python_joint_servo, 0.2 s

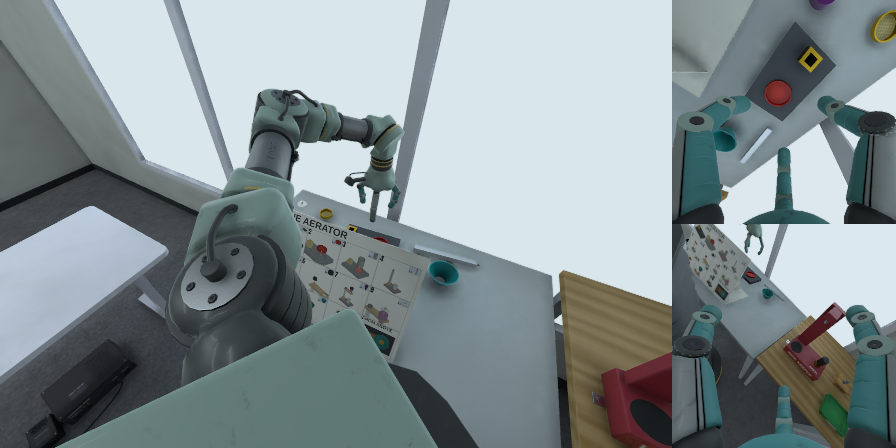R joints 10 63 32 125 -89 97 -139, 361 -295 438, 39 82 -42, 89 -46 -5, 142, tips 0 -82 147, 71 41 147, -71 41 147. L joints 102 71 -123 77 -105 82 87, 451 572 158, 1 0 -100, -31 95 0, 85, tips 0 51 146, 44 -25 147, -44 -25 146. Torso joints 448. Base. Head 63 44. Camera 62 74 688, 32 64 -70, 89 -45 0
right.servo_j([0.176, 1.093, 0.565, 2.186, -1.547, 1.694, -2.418])
right.gripper.move(0.142)
right.move_thumb(0.000, -0.082, 0.147)
right.move_index(0.071, 0.041, 0.147)
right.move_middle(-0.071, 0.041, 0.147)
left.servo_j([1.782, 1.242, -2.149, 1.338, -1.825, 1.434, 1.525])
left.gripper.move(0.085)
left.move_thumb(0.000, 0.051, 0.146)
left.move_index(0.044, -0.025, 0.147)
left.move_middle(-0.044, -0.025, 0.146)
torso.move(0.448)
base.move(0.000, 0.000, 0.000)
head.move(1.103, 0.769)

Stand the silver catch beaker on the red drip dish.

right.servo_j([0.178, 1.094, 0.563, 2.186, -1.547, 1.693, -2.417])
left.servo_j([1.936, 1.363, -2.166, 1.381, -1.927, 1.610, 1.450])
left.gripper.move(0.086)
left.move_index(0.044, -0.026, 0.147)
